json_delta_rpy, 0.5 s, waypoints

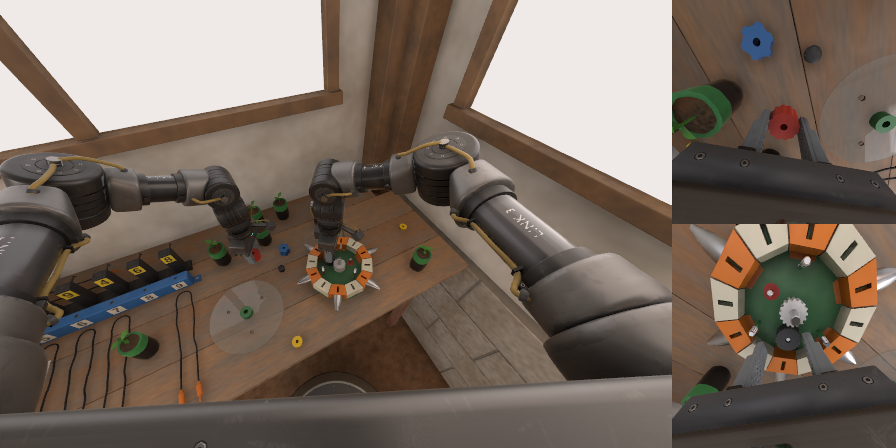R 524 -5 911, 0 0 -100, -97 25 0, 50. L 539 249 889, 0 0 -100, -100 10 0, 38. Base. Head -3 50. Camera 128 -3 1522, 64 -3 -77, -5 -100 0

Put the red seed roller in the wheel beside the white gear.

{"right": {"position": {"x": 54.8, "y": -112.7, "z": 30.0}, "rotation": {"roll": 0.0, "pitch": 0.2, "yaw": 11.1}}, "left": {"position": {"x": -4.7, "y": -99.9, "z": 60.0}, "rotation": {"roll": 0.1, "pitch": -0.3, "yaw": -0.5}, "grip": 0.26}, "head": {"pan": 0.1, "tilt": 0.0}}
